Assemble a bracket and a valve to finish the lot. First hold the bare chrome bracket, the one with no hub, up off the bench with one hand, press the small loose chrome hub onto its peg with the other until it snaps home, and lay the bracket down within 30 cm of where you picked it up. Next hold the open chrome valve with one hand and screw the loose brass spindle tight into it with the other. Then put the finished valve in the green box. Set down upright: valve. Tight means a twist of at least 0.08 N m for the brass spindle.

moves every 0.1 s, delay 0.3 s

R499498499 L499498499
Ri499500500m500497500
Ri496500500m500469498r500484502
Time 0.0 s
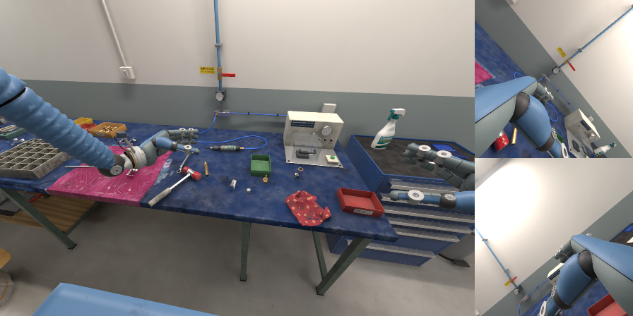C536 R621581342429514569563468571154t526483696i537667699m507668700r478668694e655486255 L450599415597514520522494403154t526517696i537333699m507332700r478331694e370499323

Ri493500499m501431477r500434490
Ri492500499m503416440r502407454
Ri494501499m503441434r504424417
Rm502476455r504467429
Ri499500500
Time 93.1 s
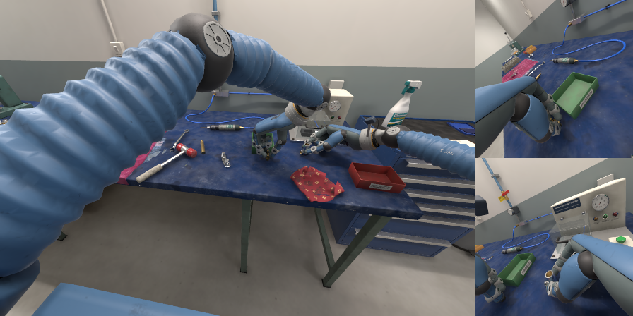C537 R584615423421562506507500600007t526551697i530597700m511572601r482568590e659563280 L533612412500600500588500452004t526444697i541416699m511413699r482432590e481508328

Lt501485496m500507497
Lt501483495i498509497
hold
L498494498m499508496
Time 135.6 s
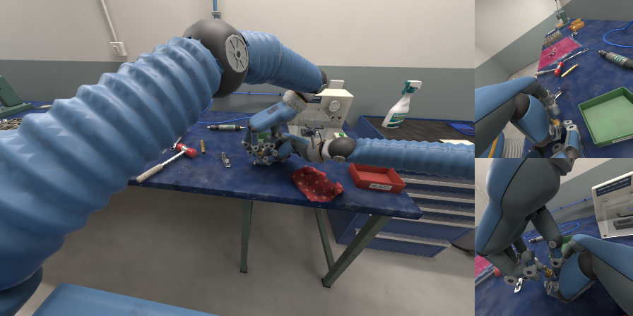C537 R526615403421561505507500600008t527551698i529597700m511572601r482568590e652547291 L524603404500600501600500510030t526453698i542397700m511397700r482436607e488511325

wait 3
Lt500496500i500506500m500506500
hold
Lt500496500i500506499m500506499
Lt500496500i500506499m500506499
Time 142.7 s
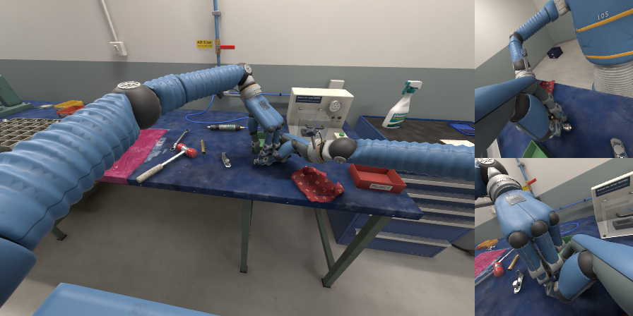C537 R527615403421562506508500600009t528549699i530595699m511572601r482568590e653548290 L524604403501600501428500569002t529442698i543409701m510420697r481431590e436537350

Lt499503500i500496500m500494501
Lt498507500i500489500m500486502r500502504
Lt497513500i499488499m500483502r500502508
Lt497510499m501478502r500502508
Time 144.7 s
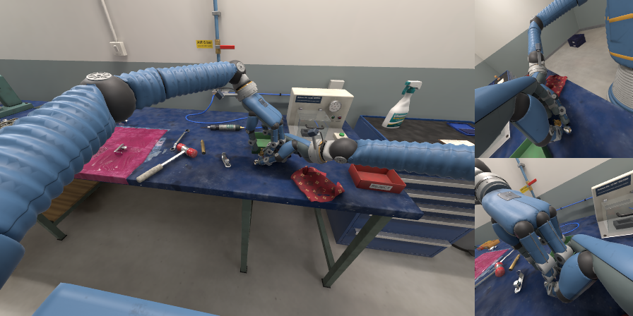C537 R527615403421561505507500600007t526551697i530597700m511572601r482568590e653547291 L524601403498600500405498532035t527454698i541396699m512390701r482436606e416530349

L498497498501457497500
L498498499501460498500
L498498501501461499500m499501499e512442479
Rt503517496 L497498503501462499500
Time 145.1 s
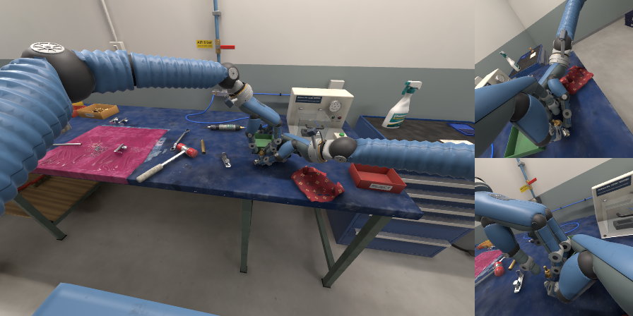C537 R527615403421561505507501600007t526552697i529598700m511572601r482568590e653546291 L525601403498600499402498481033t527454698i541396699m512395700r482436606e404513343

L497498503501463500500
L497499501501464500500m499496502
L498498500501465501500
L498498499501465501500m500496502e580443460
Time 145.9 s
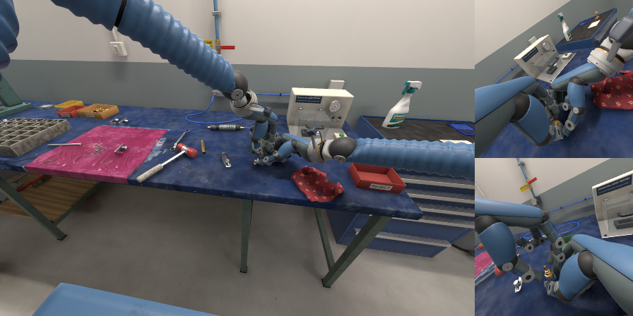C537 R527615403421561505507501600007t526552698i530598700m511572601r482568590e652547291 L525601403502600499444500417033t527454698i541396699m511395700r482436606e430473322

L498498500501449502500e586499468
L499498500501444503500
L498498500501440503500e575524487
L499499499501439503500
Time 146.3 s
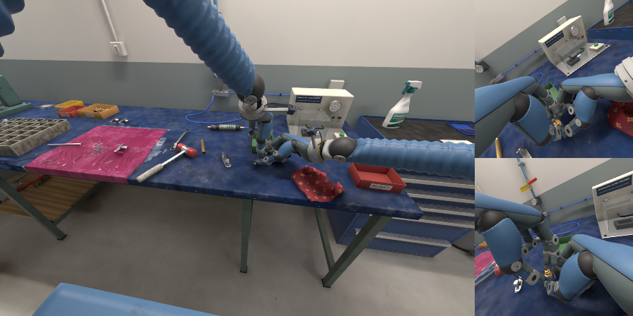C537 R527614403421561505507500600007t526552698i530598700m511572601r482568590e652547292 L524601403502600499487499401032t527454698i541396699m511396699r482436606e455465309

L500500497500439502500e561545507
L501500496500440502500e545555524
L502502495499446501500e527559537
L501505495499457501500e514557542
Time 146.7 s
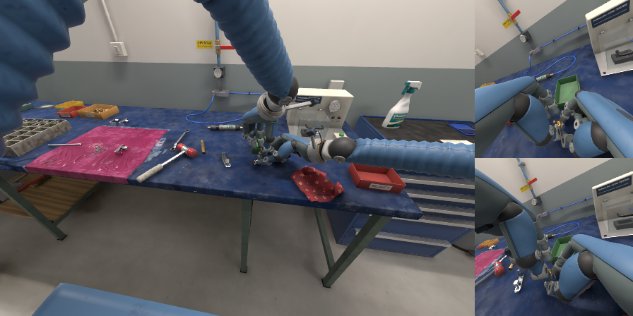C537 R527615403421562505507500600007t526551698i530598700m511572601r482568590e652547292 L523601405501600500550500414032t527454698i541396699m511396699r482436606e476471305

L499509496499467501500e506552540
Rt503518495 L498512496499474501500e503550536
L498511497499480500500e502543530
L499508497499487500500e502533521
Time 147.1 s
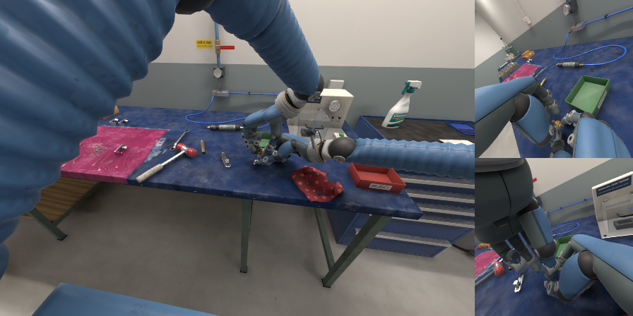C537 R526615403421562505507500600007t527551698i530597700m511572601r482568590e652547291 L524602404500600501587500451032t527454698i541396699m511396699r482436606e482485314

hold
hold
hold
hold
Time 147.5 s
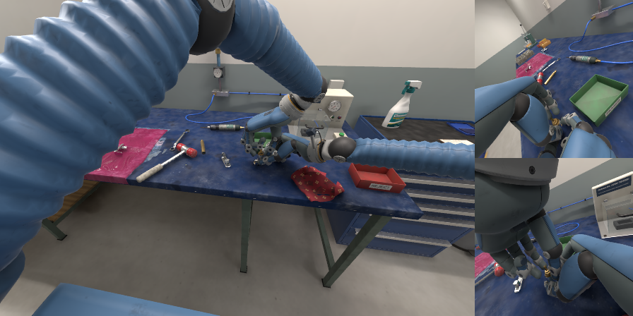C537 R526615403421562505507500600007t527551698i530597700m511572601r482568590e652547291 L524605403500600500594501467032t527454698i541396699m511396699r482436606e483494320

Lt500496500i500503500m500504500
Lt500495500i500504500
Li500504500m500504500
Lt500496500i500504500m500505500
Lt500496500i500504500
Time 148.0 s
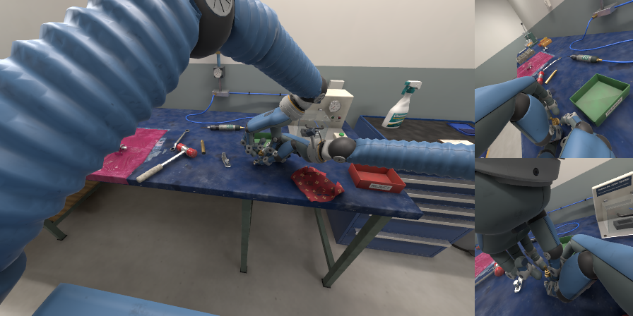C537 R526615403421562505507500600007t527551698i530598700m511572601r482568590e652547291 L524605403500600500595500467026t527451698i541398699m511399699r482436606e482494320

Lt499500500i500504500m500505500
Li500504500m500505500
Lt500502500i500504500m500505500
Lt500501500i500505500m500505500
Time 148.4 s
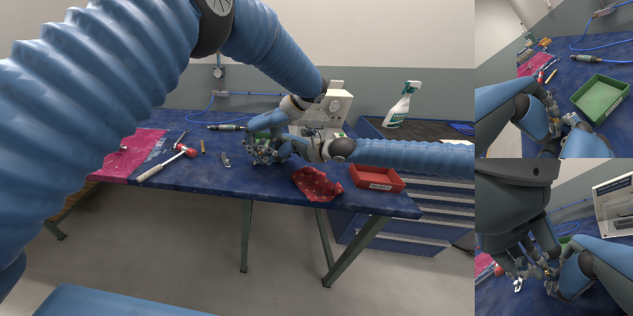C537 R526615403421562505507500600007t527551698i530598700m511572601r482568590e652547291 L524605403500600500595500467018t527448698i542403700m511404699r482436606e482494320

Li500505500m500505500
Li500499500m500505500
L499499499m500505500
Lt501493499i499504499m500503499
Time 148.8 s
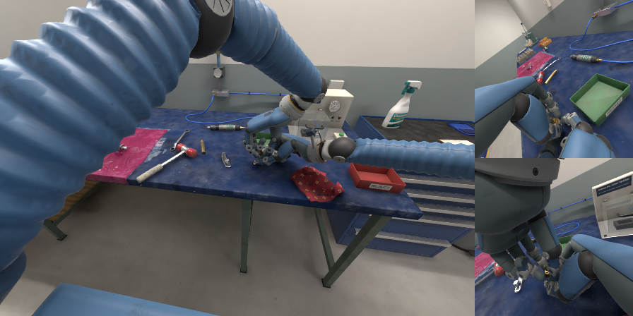C537 R526615403421562505507500600007t527551698i530598700m511572601r482568590e652547291 L524605403500600500595500467015t526450698i542408700m511410700r482436606e482494320

Lt502481495i498511497m500507495r500499496
Lt502477493i498513496m499510494r500500495
Lt501483495i499509497m499507496r500500495
Lt501489497i499508498m500506497r500500495
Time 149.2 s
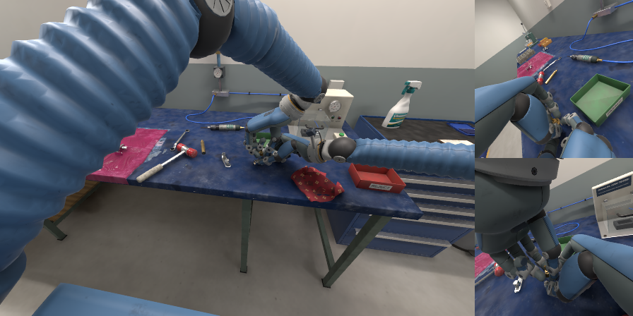C537 R527615403421562506507500600007t527551698i530598700m511572601r482568590e652547291 L524605403500600500595500467011t527447698i541409700m511413700r482436605e482494320

Lt501494499i499506499m500504499r500499496
Lt500498500i499504499m500502500r500499499
hold
Lt500496499r500500502
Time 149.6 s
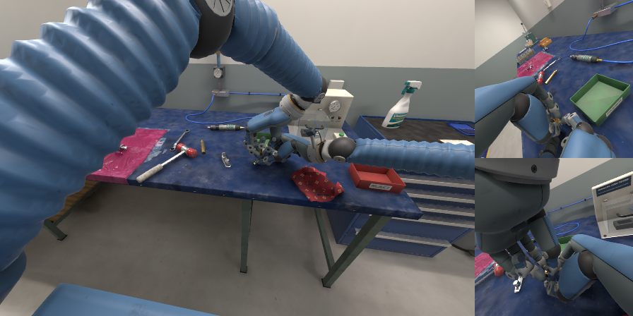C537 R527615404421562506507500600007t527551698i530598700m511572601r482568590e652547292 L524605403500600500595500467008t527445697i542409700m511413699r482435598e482494320

Lt501495499r500500502
Lt501494498i499505498
Lt501493498i499506498m500502499
Lt501492498r500500499
L499501499500502500500
L499501499500508500500e490504508
L498501499500518500500e475496513
L498501499500531499500t500497499i499504498m501501499e460485514
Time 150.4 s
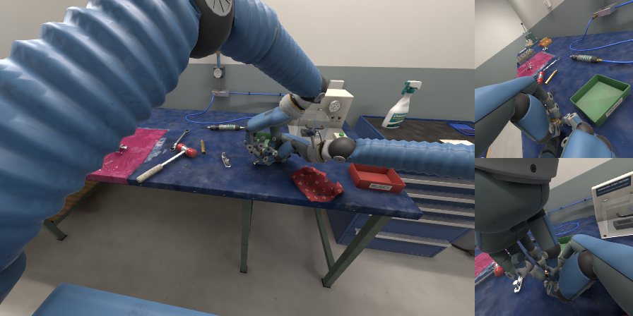C537 R527615404421562506507500600007t527551698i530598700m511572601r482568590e652548292 L524605403500600500595500467008t526446697i542410700m510414699r482434600e482494320

L498501500500543499500
L499500499500551499500t499496499m500499500r500500501e449469504
L500500499500555499500
L501500498500556499500
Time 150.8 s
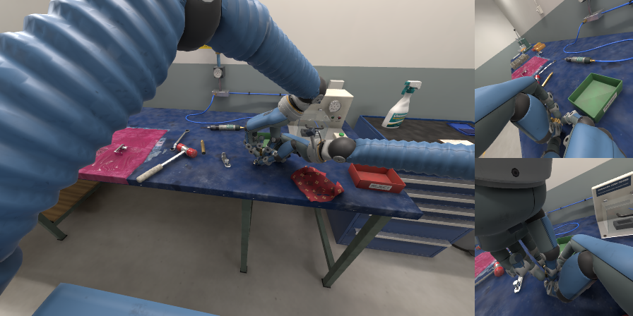C537 R526615404421562506507500600007t527551698i529598700m511572601r482568590e652548292 L523605403499600500586501449009t528447698i542409700m511415699r482435599e472488322

L500501498500556499500
L500501497500556499500
L500501497499555499500
L500501497499555499500t496495499i499505499r500500501e433507519
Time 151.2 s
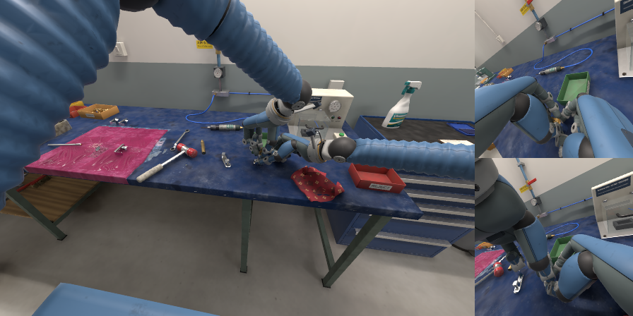C537 R527615404421562506508500600007t528551698i529598700m511572601r482568590e652548291 L523605404499600500545501410009t529447698i542408700m510417697r482435600e456477321

L500501497499553498500
L500501497500549498500
L500501497500543498500e439533528
L501501497500538498500
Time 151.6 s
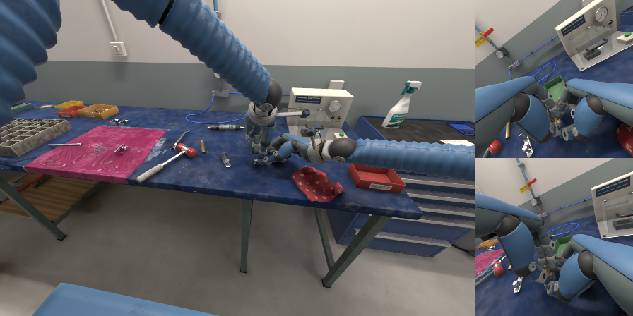C537 R527615404421562506508500600007t528551698i529597700m511572601r482568590e653548291 L524604404498600500487499401009t528447698i542408700m510415698r482435601e437475324

L500501498500534498500
L500501498499531498500
L499501498499524497500
hold
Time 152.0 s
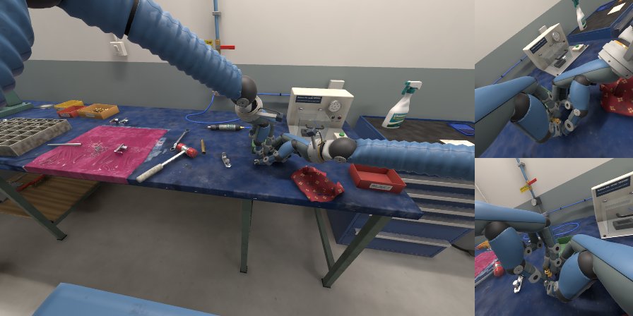C537 R527615403421562506508500600008t527551698i529597700m511572601r482568590e653548291 L524605404498600500444499417009t526446698i542408700m510414699r482434601e420483331

hold
hold
hold
hold
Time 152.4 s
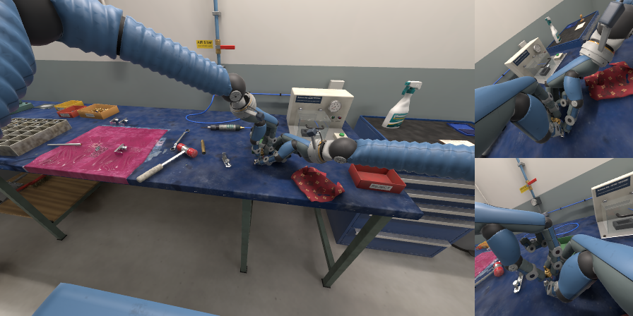C537 R527615403421562506508500600008t528551698i529597700m511572601r482568590e653548291 L524605404499600500425500434009t526446698i542409700m510415698r482434601e411492335

Rt502517495i502484495 L500501497
Rt501508498i501493498
Rt500499500i500501500
Rt500498500i500502500
Rt500497500i500503500
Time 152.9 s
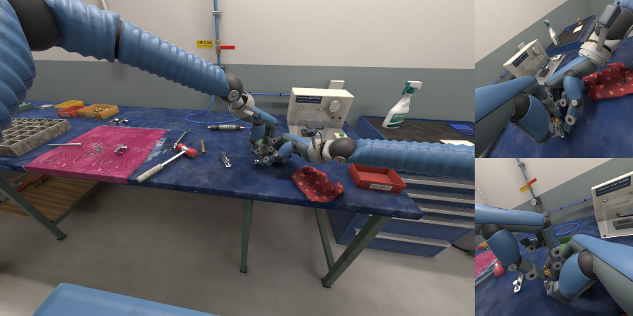C537 R527615403421562506507500600008t527550698i529597700m511572601r482568590e653548291 L524605404500600500425500434008t526446698i542409700m510415698r482434601e410493336

Rt500497500i500503500
Rt500492500i499510500m500500503r500498505
Rt499494500i498508500m500498512r500498508
Rm500500509r500498509
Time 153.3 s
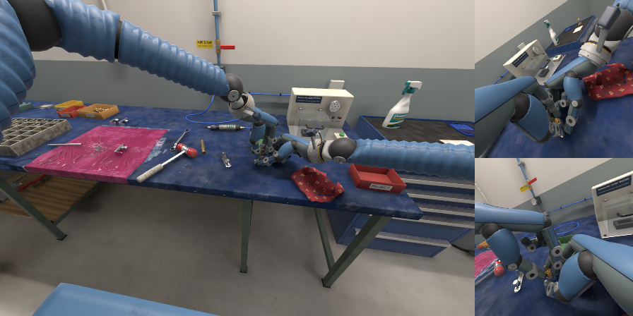C537 R527615403421562505507500600013t527547698i529600700m511572601r482568590e653548291 L524605404501600500425500434009t525446698i542409700m510414698r482434601e410493336

Rm500500504r500499509
Rm500498506r500499508 Lt501496499
Rm500498507r500499505
hold
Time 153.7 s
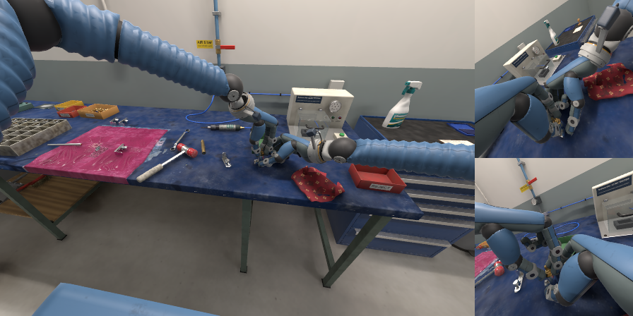C537 R527615403421562505507500600023t527541698i528609700m511571611r482566599e653547291 L524605404501600500425500434009t525446698i542409700m510414698r482434601e410493336

Rm499501503r500500501
Rm499501503
Rm500501502
hold
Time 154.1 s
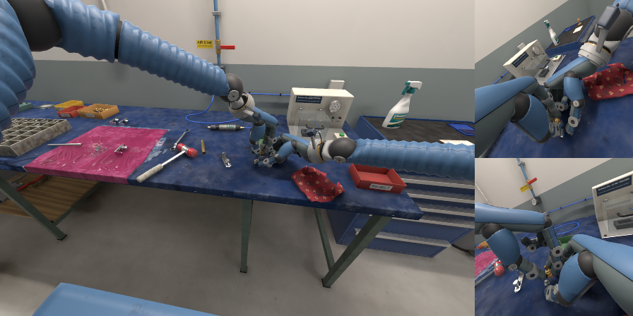C537 R527615403421562505507500600022t527541698i528609700m511569618r482565606e653547291 L524605404501600500425500434009t526446698i542409700m510414698r482434601e410493336

Rm500501501
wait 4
R498500498
hold
Lt502495499
hold
R498499498
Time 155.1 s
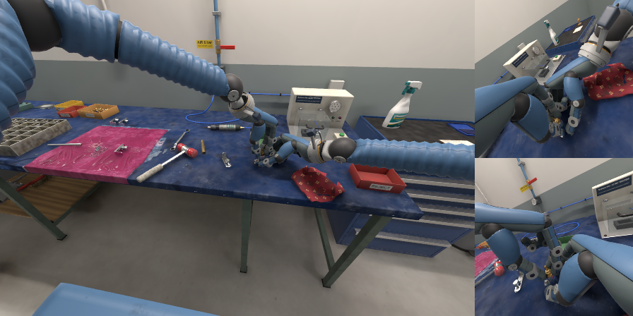C537 R527615403421562505507500600023t527541698i528609700m511570620r482565606e653548291 L524605404501600500425500434009t526446698i542409700m510414698r482434601e410493336

hold
hold
R505498497e500498501
R513495496
R528488493
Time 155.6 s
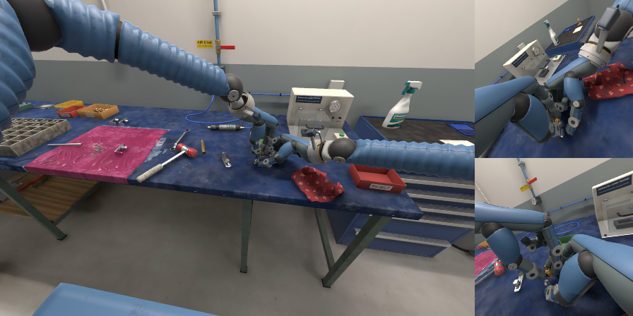C537 R527615403421562505507500600023t527541698i528609700m511570620r482565606e653548291 L524605404501600500425500434009t526446698i542409700m510414698r482434601e410493336

R539481489
R543471487e512447479 L499500497
R542464486e515461475 L499499497
R540457486e518477471 L499492497
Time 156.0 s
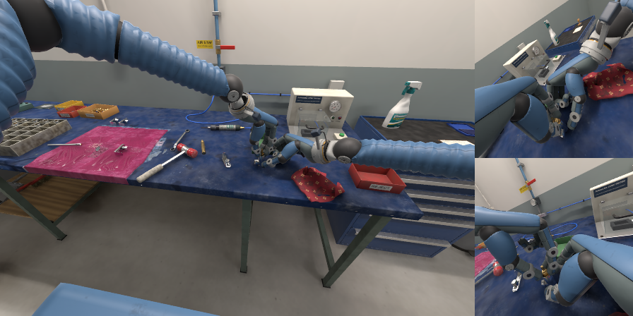C537 R533613402421562506507500600023t527541698i528609700m511570620r482565606e656544287 L524605404501600500425500434009t526446698i542409700m510414698r482434601e410493336

R539450483e522493466 L499479498
R538445481 L500464500e496500500
R539443480 L500449505t502495498i499506498m500501500e496499499
R535448482 L501448514t500497499i500502500m500503499r500500499e501505503
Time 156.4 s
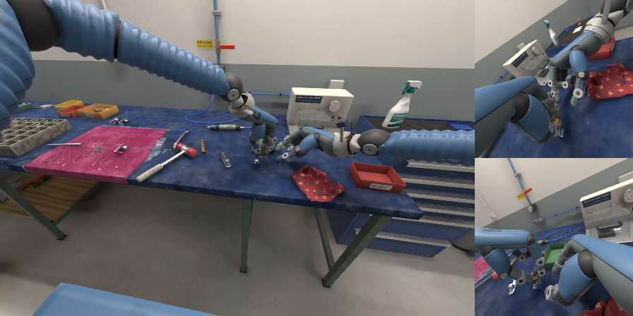C537 R547602398421561507508500600023t526541698i528609700m511570620r482565606e662532277 L524603403501600499425500434008t526445698i542410700m510413699r482434601e409493335

R527459486 L504458530t500497499m500503499e510515510
R518471491 L506471547m500503499r500500499e521527519
L509485561t499501502i500501501m501500501r500501506e532539525
R503492498 L510494568500500500500e541545527
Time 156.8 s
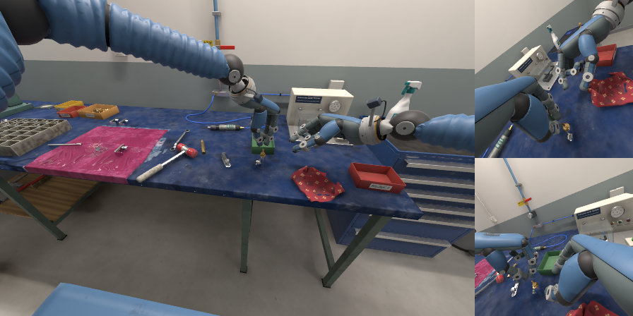C536 R559586394422562507508500600023t526541698i528609700m511570620r482565606e669533265 L525588408500600500425500434000t527440696i541415699m511416698r482434600e407491335

L511499569t499500502e548548526
L510503563t500496500e549547523
L507507549t500494500
L504507529t500496499i500501500m499501500
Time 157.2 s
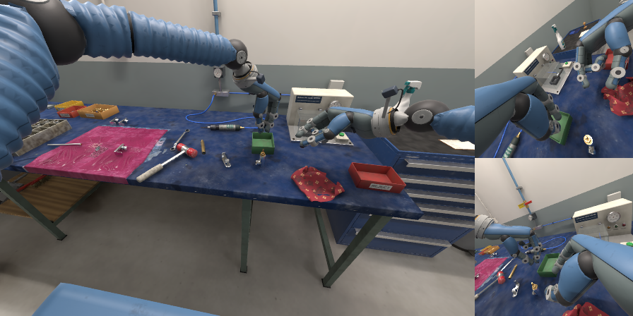C537 R562582393422562506507500600023t526541698i528609700m511570620r482565606e670533262 L528585427499600498424498435000t527441698i541416700m511416699r482436606e417502341

Lt501486495i499508497m499507497r500500497
Lt503475490i497513495m499512494r500500495
Lt503474490i497513495m499512494r500500495
Lt502482493i498509496m499508496r500500495
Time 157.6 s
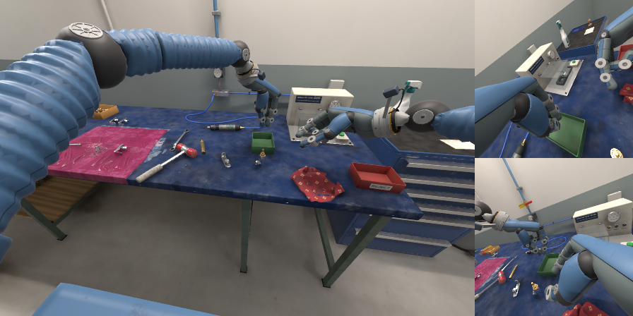C537 R562582392421562505507500600023t526541698i528609700m511570620r482565606e670533262 L530587439500600497424498435000t527434697i541417699m511417699r482435606e426511345

Lt501489496i499505498m499505498r500500495
Rt500499500i500501500 L498499498500500500500t500493497i499503499m499502499
L492497497499499499500t500501499i500497500m499496500r500500501
R497498499 L483495495498498498500t499514500i501489500m500486501r500500506
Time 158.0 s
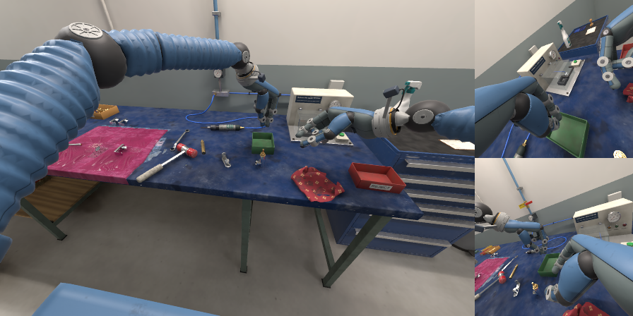C537 R562582392421562505507500600023t526541698i528609700m511570620r482565606e670533262 L530587440500600500424500435000t527433696i542418699m511418698r482435598e426511345

R492501500500500498500 L466492492497496496500t499524501i501479501m500478502r500500509
R484504502500500495500 L451489489496494494500i500482501m500480502
R470511506499500489500 L437487487494492492500i500487500e440498492
R456518510499500484500 L429485485493490491500t500503501i500495500m500496500e434500489
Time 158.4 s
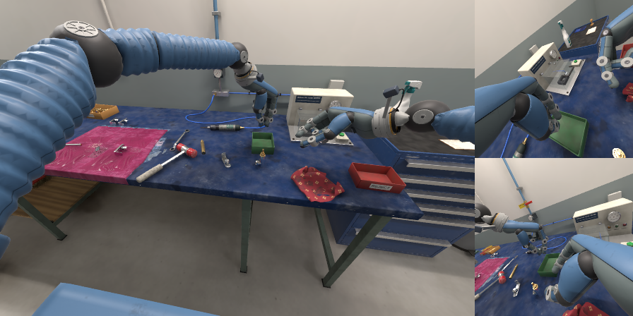C537 R561583392421562505507500600024t526540698i528610700m511570620r482565606e670533262 L527587439501600498426500433015t526446697i542406699m510404699r482436603e421509344

R445524513499500479500 L426486485492490491500e434504487
R439528516499500476500 L425486484492490492500e435506484
R440527516499501476500 L425486484491491492500t501499500i499501500m501501499
R446525515500501478500 L425485483491491492500
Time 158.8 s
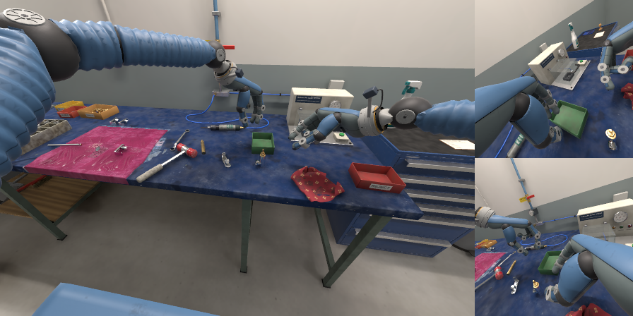C537 R552588395430571504506501600024t526540698i528610700m511570620r482565606e663524272 L508583434511599494432503426038t526457698i542394700m510393700r482435606e399506340

R459518511500501483500e450482547 L425485483491490492500
R472512506501501488500 L425485483491490492500
R485505503 L429485484491491493500e450515475
L434487485492492493500e456517477
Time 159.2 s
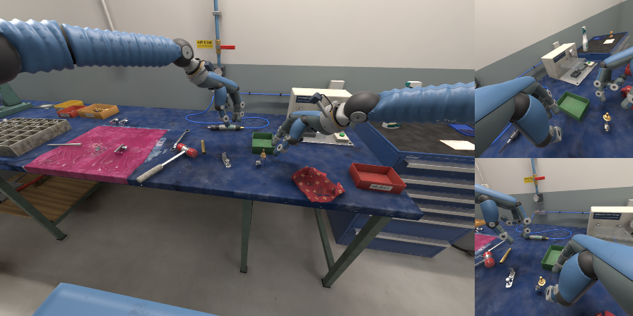C537 R536598400448586502506501600024t526540698i528610700m511570620r482565606e647513290 L487579429521597488441503419036t526457698i541394700m511394699r482435606e378507331

L448490487493494495500e468516483
L462492491495495496500
L478495494
hold
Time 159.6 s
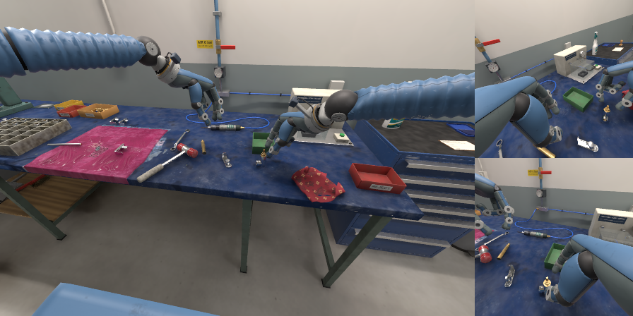C537 R533599401454588503507500600024t526540698i528610700m511570620r482565606e643511294 L466575425531594484449503414036t526457698i541395700m511394699r482435606e361510321

L497498498498500501500
hold
hold
L500498498
